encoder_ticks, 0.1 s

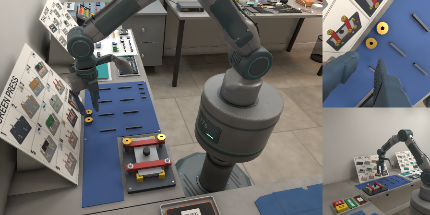R joints 14 37 90 0 55 -110, 606 -141 85, -4 0 -100, -99 -11 4, 32. Torso joints 106. Base. Camera 754 540 657, -41 -65 -64, -87 49 6
2203,2471,3068,2043,2679,801,32,106,0,0,2048

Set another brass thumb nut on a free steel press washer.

2216,2481,3054,2023,2677,509,32,106,0,0,2048
